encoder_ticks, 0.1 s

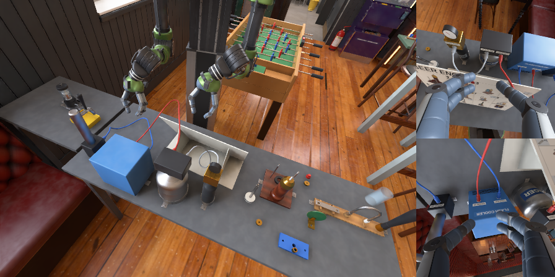R joints -6 -12 125 -40 -97 -70, 463 -259 267, 49 1 -87, 21 97 13, 36, tips 0 -27 145, 12 27 146, -12 26 147. L joints -13 0 126 42 -92 96, 504 45 358, 49 -15 -86, -19 -98 5, 36, tips 0 27 145, 12 -26 146, -12 -26 146. Torso joints 828. Base. Camera 1066 93 862, -65 0 -76, -12 99 10
1983,1910,3466,1594,943,1247,36,0,-27,145,12,27,146,-12,26,147,1903,2046,3487,2525,999,3139,36,0,27,145,12,-26,146,-12,-26,146,828,0,0,2048

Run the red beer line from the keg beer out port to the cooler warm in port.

1954,1902,3505,1559,911,1256,37,0,-27,145,12,26,146,-12,27,146,1934,2020,3538,2555,980,3137,36,0,27,145,12,-26,146,-12,-26,147,828,0,0,2048
